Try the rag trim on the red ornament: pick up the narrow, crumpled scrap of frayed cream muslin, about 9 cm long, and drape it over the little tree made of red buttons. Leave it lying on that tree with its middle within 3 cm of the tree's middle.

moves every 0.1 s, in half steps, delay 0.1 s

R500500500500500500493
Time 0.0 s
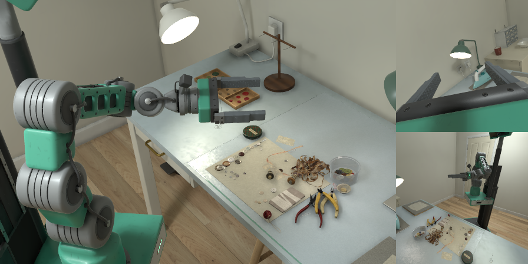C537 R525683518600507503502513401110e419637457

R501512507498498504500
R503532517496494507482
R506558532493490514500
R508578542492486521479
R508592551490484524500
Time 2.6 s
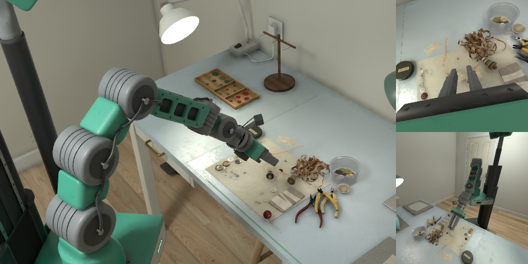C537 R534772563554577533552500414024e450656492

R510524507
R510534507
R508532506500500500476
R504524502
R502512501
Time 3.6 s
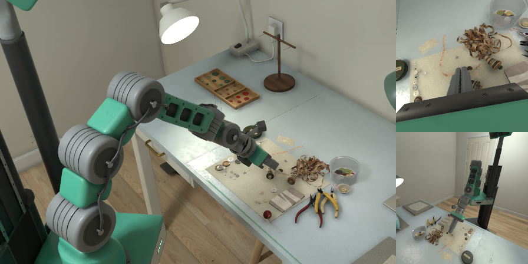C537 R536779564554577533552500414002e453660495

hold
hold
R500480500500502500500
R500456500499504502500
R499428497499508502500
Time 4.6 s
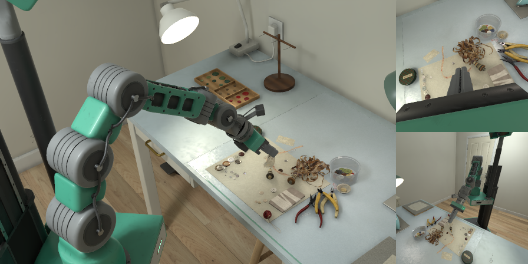C537 R535760555556578528544500410002e446650486

R484500391498512504500
R484502391498512504500
R485502389496512503500
R484504391496512503500
R485514402499512502500
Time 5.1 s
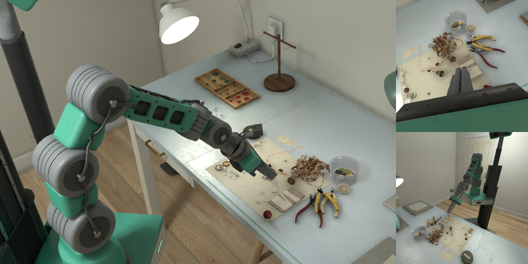C537 R531759528556580522535500406002e439642473

R487524419499510502500
R491534446499508502500
R498536470497506501500
R499526488
hold
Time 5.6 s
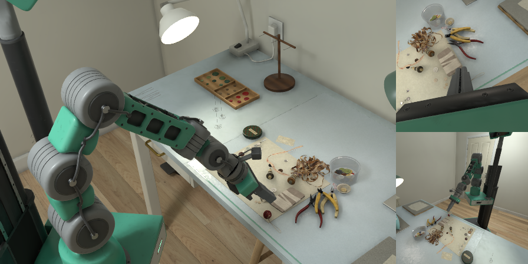C537 R529766514556581517529500404002e438641468

hold
hold
hold
hold
hold
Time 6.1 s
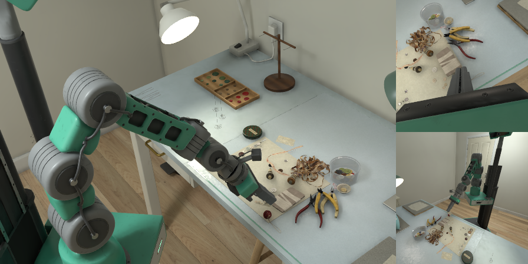C537 R529766514557581517529500404002e438642469

hold
hold
hold
hold
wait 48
R503496490
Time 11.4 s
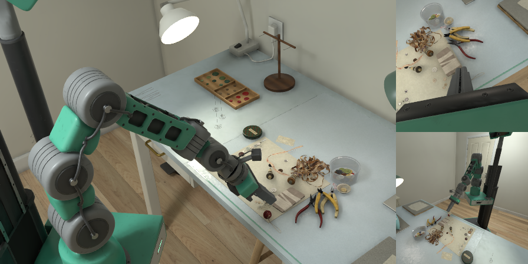C537 R529766514557581517529500404002e438642469

R506490483
R509486478
R511488479
R507492486
hold
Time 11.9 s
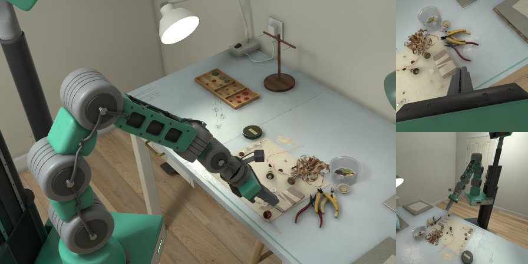C537 R531764509557581517529500404002e437641466

hold
hold
hold
hold
hold
hold
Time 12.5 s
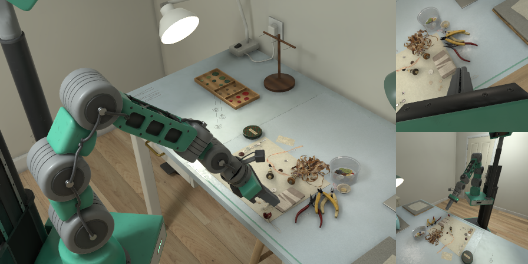C537 R531763509557581517529500404002e437641466

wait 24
R499500497500510500500
R498502495500520500500
R497504492500530500500
R497504489500538500500
R495506488500542500500
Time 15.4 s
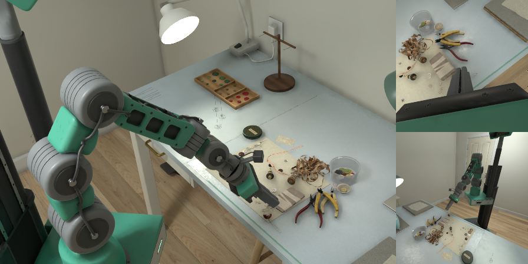C537 R531764508558581509515500401002e437641468

R493506487500542500500
R493504487500540500500
R493504487500540500500
R494504490498536499500
R495506493497530501500
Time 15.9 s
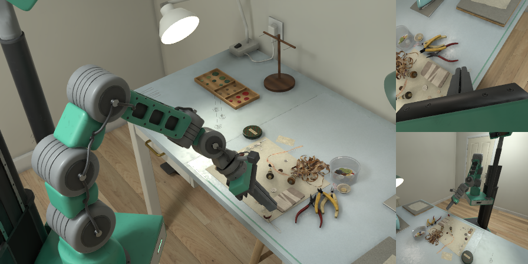C537 R529765505558581489480501402002e439643475

R496514495499520502500
R500520500
R503520511
R506514523
R507506530
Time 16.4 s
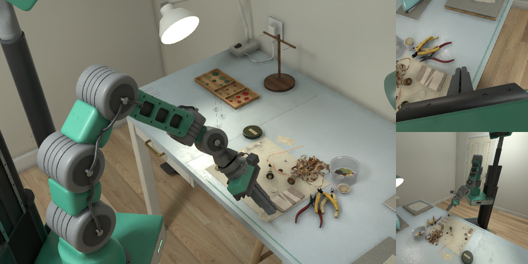C537 R529769506555581481469500405002e442647480

R507504530
R504508527
R503514521
R502516514
R502514510
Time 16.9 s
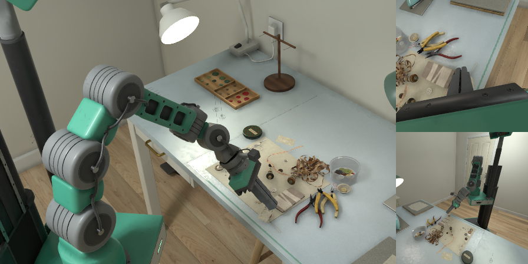C537 R530771513556581481469500405002e445650486

hold
hold
R500500500
hold
hold
R500500500500500500522
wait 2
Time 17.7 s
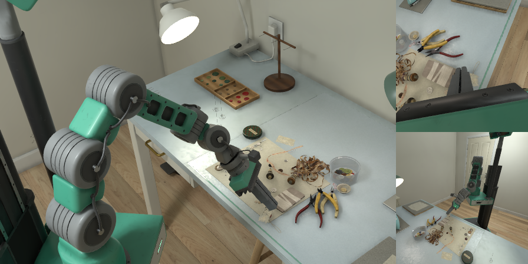C537 R530773513556581482469500405002e445651487

hold
hold
hold
R498490499500500500506
R497472501
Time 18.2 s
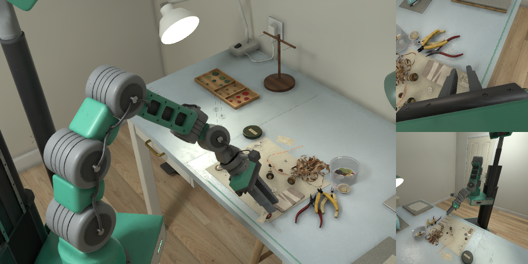C537 R530773513556581482469500405024e445651487

R488448505500500500511
R473430509
R458422512500500500512
R452420516
R451430518
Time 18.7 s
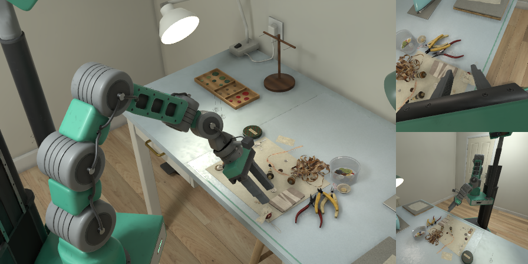C537 R525760515556581482469500405049e438645481

R460444513
R473466509
R487484503
hold
hold
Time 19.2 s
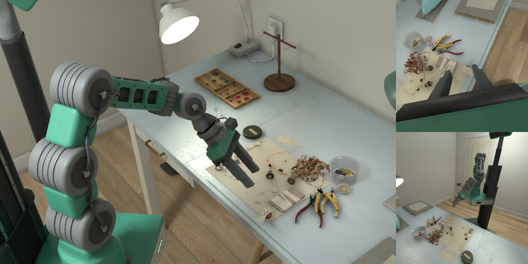C537 R517748518556581482469500405050e431640476

hold
hold
hold
hold
hold
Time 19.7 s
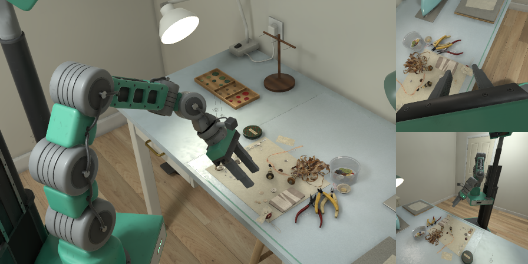C537 R517748517556581482469500405050e431640476

hold
hold
hold
hold
hold
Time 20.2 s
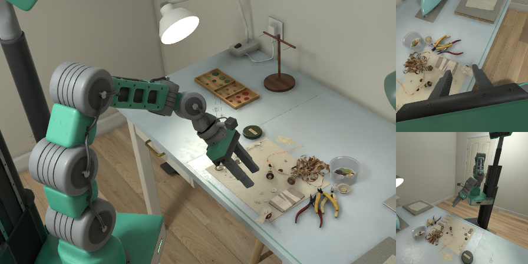C537 R517748517556581482469500405050e431640476

done
